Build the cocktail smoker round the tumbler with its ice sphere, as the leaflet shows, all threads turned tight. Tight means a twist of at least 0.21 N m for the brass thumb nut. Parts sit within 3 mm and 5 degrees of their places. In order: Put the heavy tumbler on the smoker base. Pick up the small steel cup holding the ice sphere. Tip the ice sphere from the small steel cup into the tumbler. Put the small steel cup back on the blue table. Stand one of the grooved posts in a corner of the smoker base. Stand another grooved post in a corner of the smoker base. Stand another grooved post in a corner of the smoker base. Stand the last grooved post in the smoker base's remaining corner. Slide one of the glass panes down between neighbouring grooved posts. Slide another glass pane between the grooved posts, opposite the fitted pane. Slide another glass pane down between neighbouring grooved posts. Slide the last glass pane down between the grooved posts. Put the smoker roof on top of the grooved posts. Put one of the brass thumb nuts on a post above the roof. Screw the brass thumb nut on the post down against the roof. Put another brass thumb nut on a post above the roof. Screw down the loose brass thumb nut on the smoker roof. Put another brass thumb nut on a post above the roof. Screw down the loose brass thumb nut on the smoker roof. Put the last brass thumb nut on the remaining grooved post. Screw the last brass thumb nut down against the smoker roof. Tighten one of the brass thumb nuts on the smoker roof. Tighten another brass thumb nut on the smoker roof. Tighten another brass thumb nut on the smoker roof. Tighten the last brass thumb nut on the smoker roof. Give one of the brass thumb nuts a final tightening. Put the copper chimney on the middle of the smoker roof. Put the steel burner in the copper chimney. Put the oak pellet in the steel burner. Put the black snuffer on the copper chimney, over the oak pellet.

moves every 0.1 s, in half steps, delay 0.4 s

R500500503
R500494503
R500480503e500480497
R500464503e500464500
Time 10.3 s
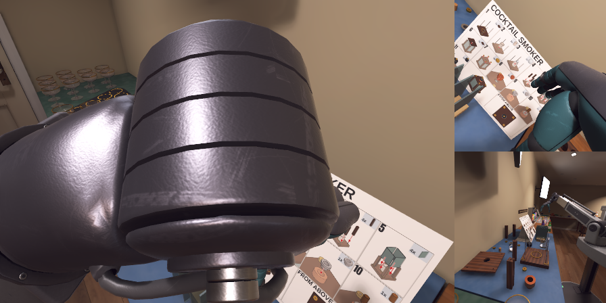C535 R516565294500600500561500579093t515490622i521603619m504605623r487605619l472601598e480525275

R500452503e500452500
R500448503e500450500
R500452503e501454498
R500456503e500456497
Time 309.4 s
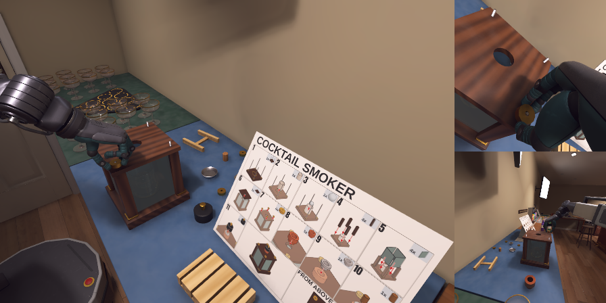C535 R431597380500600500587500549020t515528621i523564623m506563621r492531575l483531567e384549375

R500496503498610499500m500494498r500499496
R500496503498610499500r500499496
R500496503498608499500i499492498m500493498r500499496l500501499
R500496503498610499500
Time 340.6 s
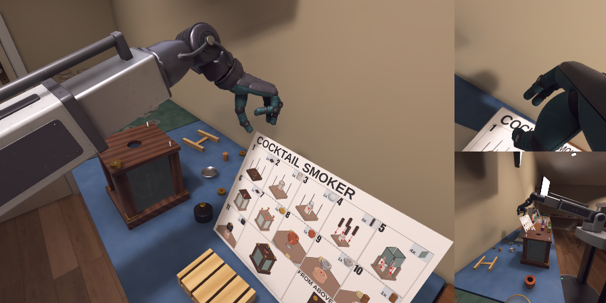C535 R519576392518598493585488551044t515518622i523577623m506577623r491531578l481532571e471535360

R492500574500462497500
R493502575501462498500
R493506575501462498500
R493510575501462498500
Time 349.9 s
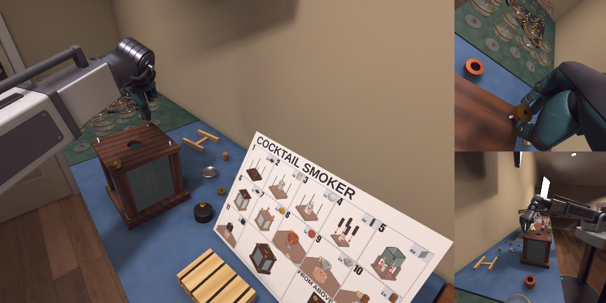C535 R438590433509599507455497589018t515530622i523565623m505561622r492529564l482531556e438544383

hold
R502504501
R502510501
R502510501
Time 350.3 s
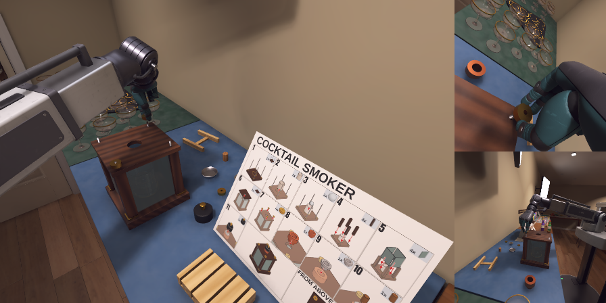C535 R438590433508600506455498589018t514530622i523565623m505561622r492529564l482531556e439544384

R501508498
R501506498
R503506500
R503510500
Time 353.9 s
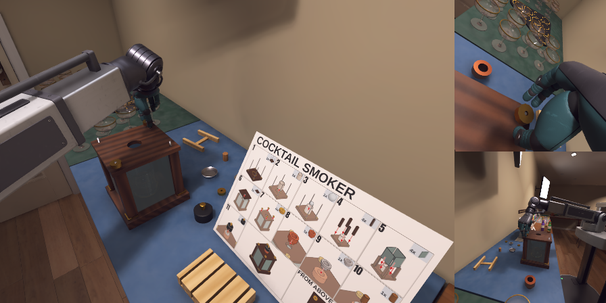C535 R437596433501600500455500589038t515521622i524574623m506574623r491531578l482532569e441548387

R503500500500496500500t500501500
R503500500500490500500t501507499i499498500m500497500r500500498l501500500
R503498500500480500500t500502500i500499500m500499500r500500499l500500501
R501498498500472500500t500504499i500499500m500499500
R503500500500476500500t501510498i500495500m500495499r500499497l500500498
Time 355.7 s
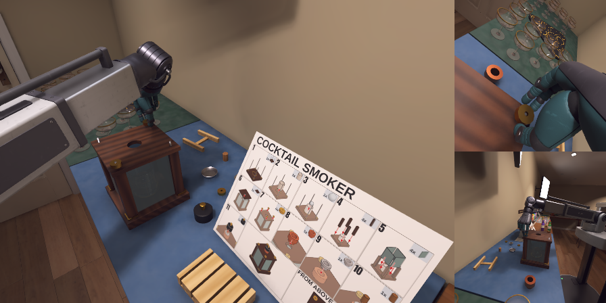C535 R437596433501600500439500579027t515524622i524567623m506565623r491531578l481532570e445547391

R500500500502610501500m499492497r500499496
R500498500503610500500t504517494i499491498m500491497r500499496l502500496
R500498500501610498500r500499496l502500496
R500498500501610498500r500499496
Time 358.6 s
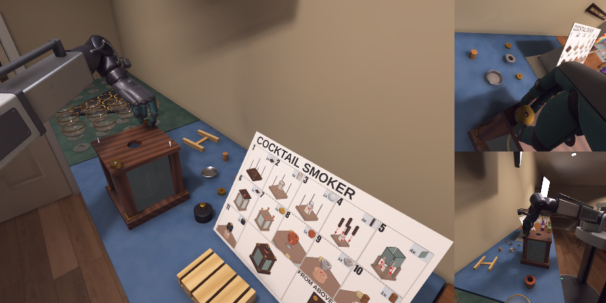C535 R437596432499600499598501482024t515526622i524565623m506564623r492529565l483530557e406547407

R500500500502390501500t500500501r500501505l500500506
R503500500502392501500i500501500r499500503l500502509
R503500500502392501500t500501500r499501503
R503500500502390501500
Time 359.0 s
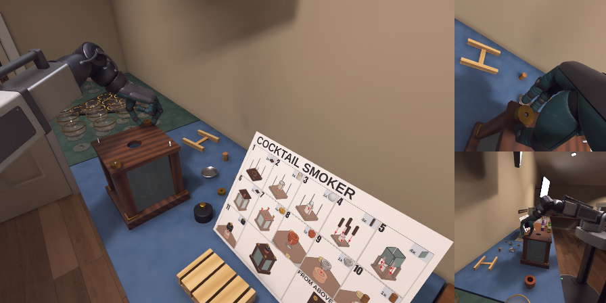C535 R437596433500600499581501559033t515522621i524570623m506570622r492529567l483530558e413548388

R502498501502392501500r500501503l500502504
R502498501500392503500r500501503l500501502
R503498500500398503500l500501502
R504498501500436503500l500500502
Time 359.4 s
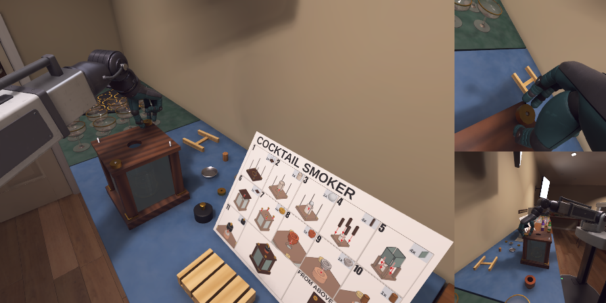C535 R437596433501600498513501599034t515523622i524572623m506573623r492530574l482531567e430548382

R503500500500476503500
R501500498
hold
Rt500502500m500499500
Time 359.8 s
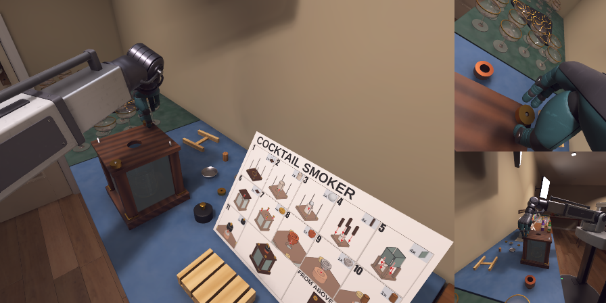C535 R437596433502600500443501582034t515523622i524572623m506573623r492532577l482532570e444547390

Rt500505500i500497500m500495500
hold
Rt500505500i500497500m500495500
Rt500499500i500497500m500495500
Rt500499500i500497500
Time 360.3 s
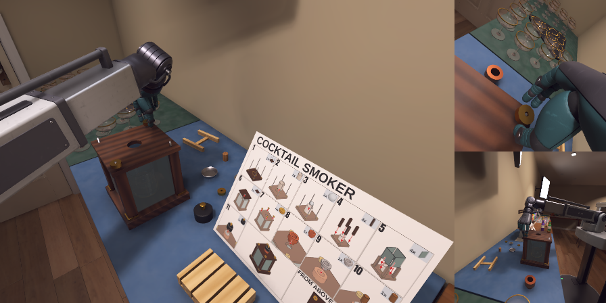C535 R437596433501600500439500579033t515524622i524572623m506572623r491532578l481532571e445548391

R502500501500508500500i500497500
R503500500500546500500i500497500m499500500
R503500500499588502500t500506499i499500500m500498499
R501500498500606500500t501512497i499498499m500495498r500499496l501500497
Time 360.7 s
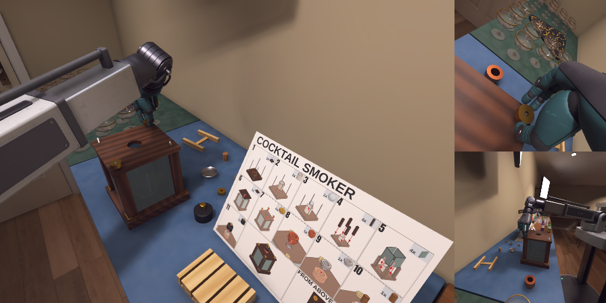C535 R437596433501600500439500579026t515526622i524568623m506566623r491532578l481532571e445548391

R503500500501610498500t502517494i499494498m500492497l502499496
R503498500503612500500t503517494i499492498m499491497r500499496
R503498500503612500500m499491497r500499496l502500496
R502498501501610498500r500499496l502500496
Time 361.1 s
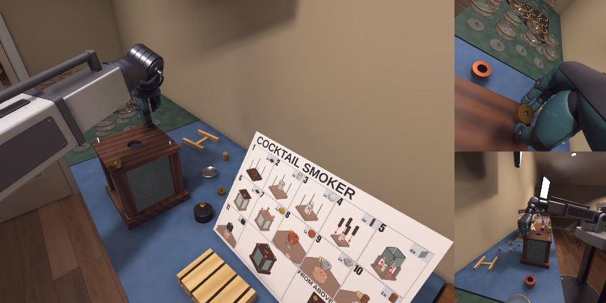C535 R437596433500600499478501598023t515527622i523566623m506564623r491532578l481532571e434548384

R502496501501610498500r500499496
R504496501501610498500t503516495r500499496l501500496
R504496501500610497500
R503496502498612499500r500499496l501500496
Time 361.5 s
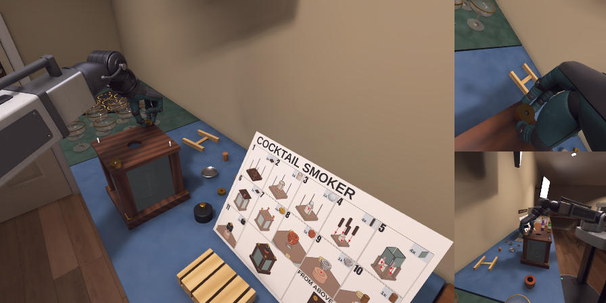C535 R437596432499600499557501582020t514529621i523565622m506563622r492530573l483531565e416548385

R503498502500610500500t504517494r500499496l501500497
R504498501498610499500
R504496501497604500500r500500496l500500498
R503496502497566500500
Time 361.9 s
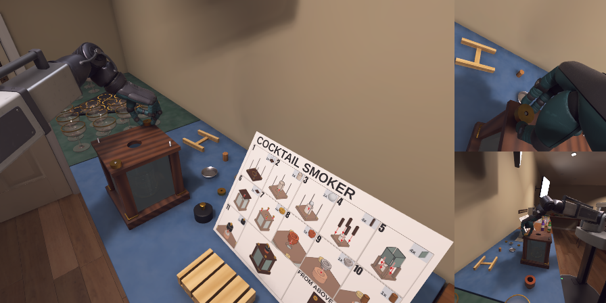C535 R437596432499600500599501514020t514528622i523564622m506562622r492529569l483531561e406548402

R504496501498524499500
hold
hold
R503500500
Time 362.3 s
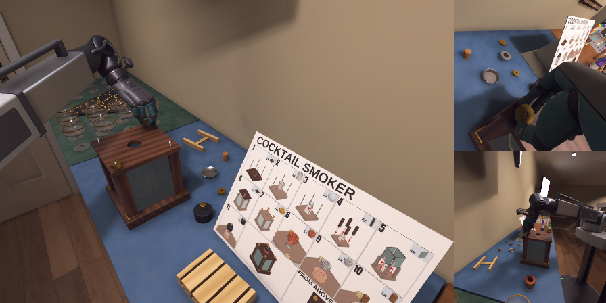C535 R437596432500600501582501443020t513528621i523564622m505562622r492529566l483531557e409547420

hold
hold
hold
R503500500
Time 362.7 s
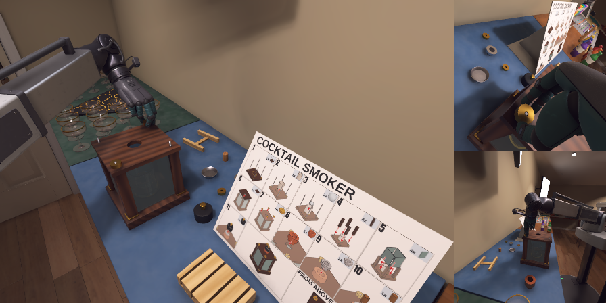C535 R437596432500600500579500439020t514528621i523564622m505562622r492529565l483531557e409548421

hold
hold
hold
Rt504516495r500500498
R504498501500494500500t502508498i500497499m500497499r500500499
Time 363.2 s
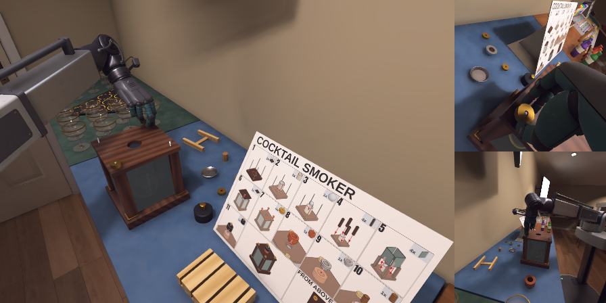C535 R437596432500600500579500439020t514529621i523565622m505562622r492529565l483531557e409548421

R506496502499482502500t499500500i500501500m500501500r500500501
R506496502500448503500t500499500r500500501
R506498502502412501500i500501500m500501500
R503498500501396498500t500500499i500501500
R503500500501392498500t500500499i500502500m500501499r500500499
R503500500500392500500t499497499i500504500m500504499
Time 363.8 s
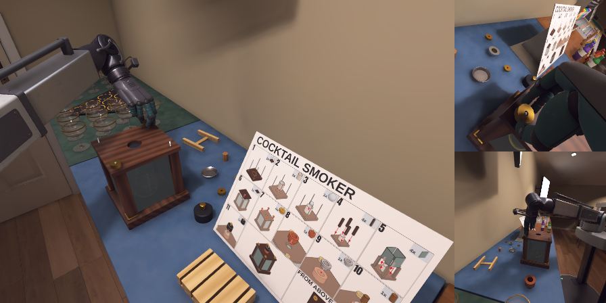C535 R437596432500600500586500448023t514527622i523565622m505564623r492529565l483531557e408547417

R503500500500392500500i500503500m500504500
R500502500502392501500i500501500
R500502500502390501500t500499501i500501501m500504501r500500503l500500505
R502500501503390500500t501500501i500501501r499500503
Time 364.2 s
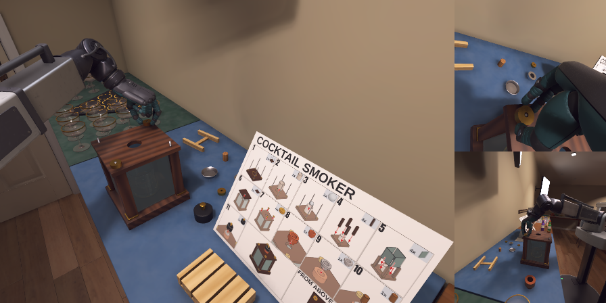C535 R437596433499600499597501523026t515525621i523567622m505564622r492529565l483531557e408548396

R502498501502392501500i500502501r499502509l499501509
R503498500502392501500t501501500i500502500m501502500l500501505
R503500500503392502500r500501505
R502500501500392503500r500501503l500501502
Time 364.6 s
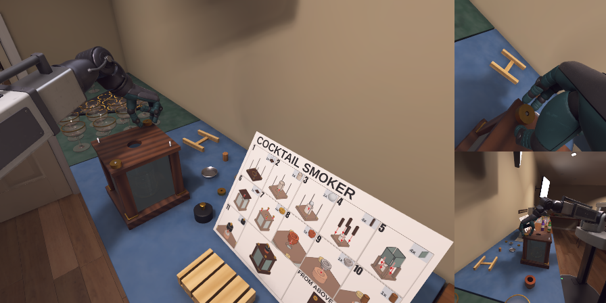C535 R437596433500600498551502586032t514522621i523570623m505569623r493528567l483531559e421548383

R502498501500398503500r500501504l500501506
R503498500500436503500
R503500500500476503500
hold
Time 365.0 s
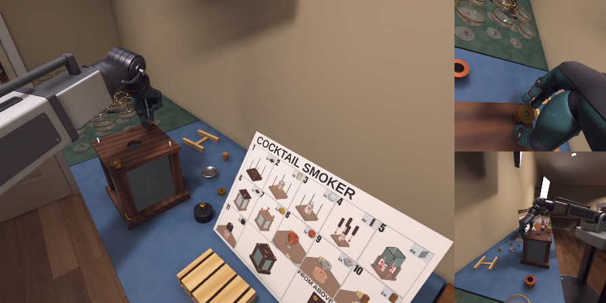C535 R437596433501600499474501596034t515523622i523572623m506572623r492530574l482531565e439548386

hold
Rt500501500i500497500m500499500
Rt500504500i500494500m500495500
hold
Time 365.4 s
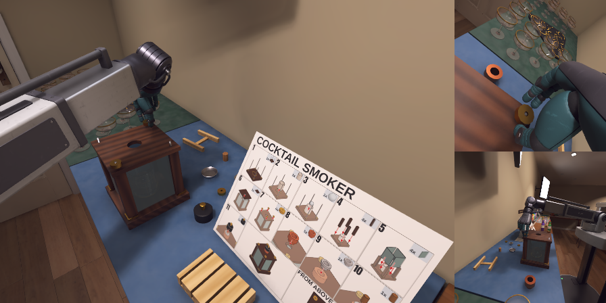C535 R437596433501600500439500579034t515523622i523572623m506572623r492531578l482532570e445548391

Rt500504500i500494500m500495500
Rt500504500m500495500
R503500500500508500500t500501500i500498500m499500500
R503500500500548500500t501506498i500496499m500498499r500500498l500500499
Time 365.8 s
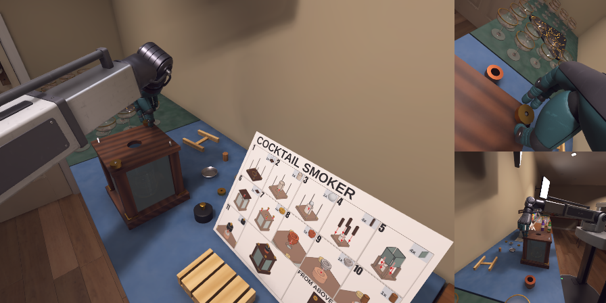C535 R437596433500600500439500579027t515526622i523567623m506568623r492531579l482532570e445548391

R503500500499588502500t501512496i499493498m500496498r500499496l501499496
R501500498500606500500t502516495i499491498m500493498
R500500500501610498500t503516495i498490498m500494498r500499496l502499496
R502498501501612498500r500499496l501500496
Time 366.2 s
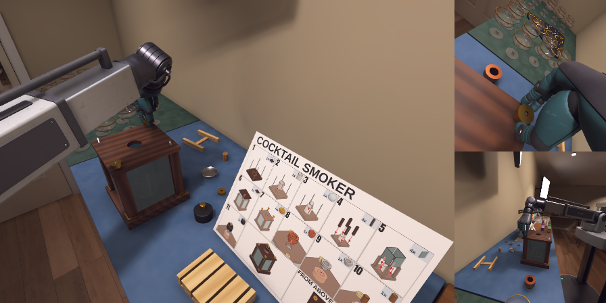C535 R437596433501600500451501587023t515527622i524565623m506566623r492531578l482532570e443548388

R503498500503610500500t504516495i498489497m500493497r500499496l501500496
R503498500501610498500r500499496l501499496
R503498500501610498500r500499496l501500496
R503498500501610498500r500499496l501500496
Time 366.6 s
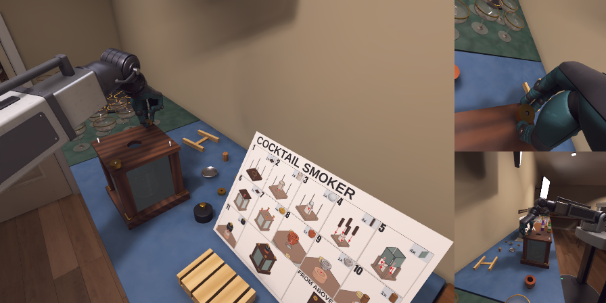C535 R437596433499600498529502596020t514529621i524564623m506564622r492530574l483531565e425548382

R503496500500610497500
R503496500498610499500r500499496l500500498
R503496500500612500500
R503496500498610499500t503517494r500500496
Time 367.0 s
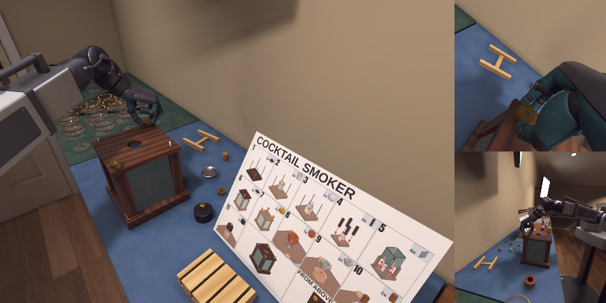C535 R437596432499600500590501544020t515529621i524564623m506563622r492529569l484531560e410548392

R503496500497604500500
R503496500497564500500
R503496500497524500500
hold
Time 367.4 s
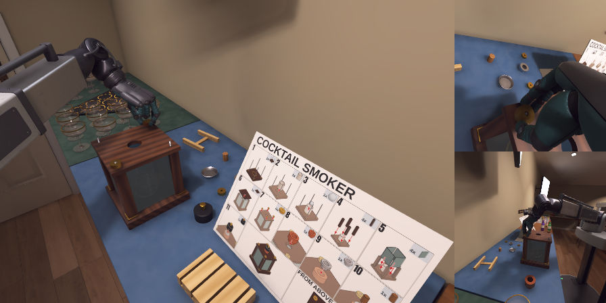C535 R437596432500600501593501464020t515528622i524564623m506563622r492528566l484531557e407548413

hold
R503496500500494500500t502509498i499495499m500497499
R504496501500482500500t499500500i500501500m500501500r500500501
R504496501500448500500t500499500r500500501
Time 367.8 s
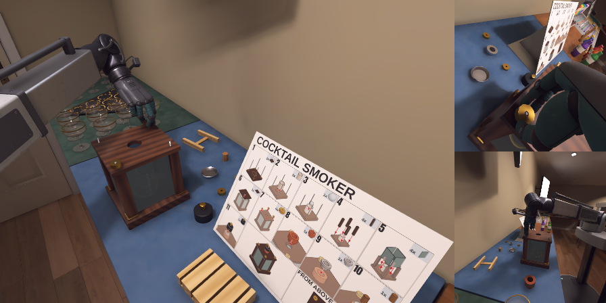C535 R437596432500600500579500439020t514528621i524564623m506563622r492528565l484531557e409548421

R504498501500412500500i500501500m500501500r500500499
R501500498500396500500t500500499i500502500m500501500r500500499
R501500498500394500500t499500499
R503502500500390500500t499497499i500505500m500504500
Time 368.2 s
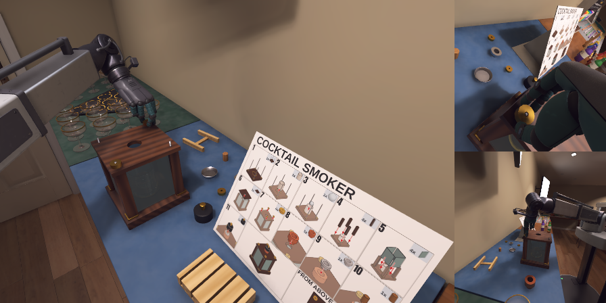C535 R437596432500600500589500455023t514526622i524564623m506565622r492528566l484531557e407547417

R502502501503392500500t500496500i500504500
R500500500503392500500t500497500
R500500500502390501500t500499500i500502500m500502500r500500503l500499504
R502500501502392501500t501501500i500502500m500503500l499500508
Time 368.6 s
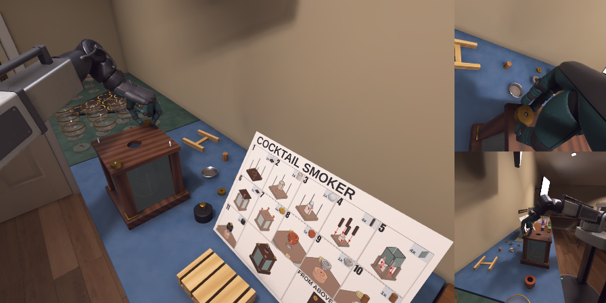C535 R437596432499600498595501532027t514525621i524567623m506566622r492528566l484531557e408548396

R503500500502392501500t501501501m500503501r499502507l499500506
R503500500502392501500r499502506l499502506
R502500501500390503500i500501500r499502505l500502507
R502500501500392503500
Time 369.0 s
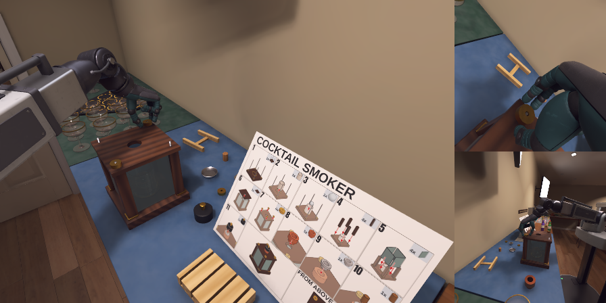C535 R437596433500600498542501591033t514522621i524571623m506570622r492528569l483530560e421548383

R502500501500398503500r500501503
R503498500500434503500
Rl500501502
R503500500500496503500
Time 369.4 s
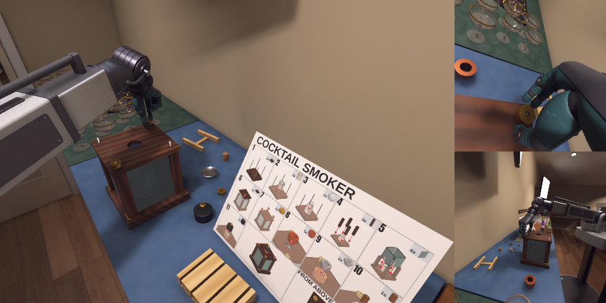C535 R437596433502600499464501593034t515523622i524572623m506572623r491531576l482532568e439548386

hold
Rl500500501
Rt500502500m500498500
Rt500506500i500496500m500495500
